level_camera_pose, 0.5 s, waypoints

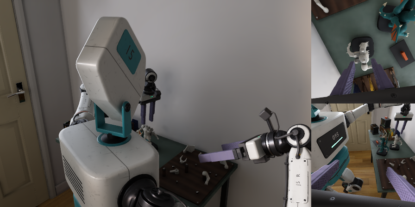R 182 461 739, -70 48 53, 67 18 72, 128. L -52 629 1343, -7 99 8, -76 0 -66, 44. Camera 1533, 0 37 93, 100 1 0
R546615435430548553567518572128 L487657586493599508424500434044

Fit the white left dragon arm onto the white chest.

L520656550524595482441500419044
